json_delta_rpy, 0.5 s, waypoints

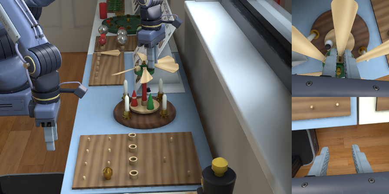R 250 -529 135, 0 0 -100, -1 -100 0, 40. L 536 -168 196, 3 -1 -100, -49 -87 -1, 12. Base. Camera 443 -1518 743, 5 90 -44, 100 -6 -1

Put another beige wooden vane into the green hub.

{"right": {"position": {"x": 0.1, "y": 0.0, "z": 0.0}}, "left": {"position": {"x": 0.3, "y": 0.4, "z": -7.8}, "rotation": {"roll": 0.0, "pitch": -0.1, "yaw": 0.0}, "grip": 0.08}, "base": {"forward": 0.0, "left": -0.2, "turn_left": 0.0}}
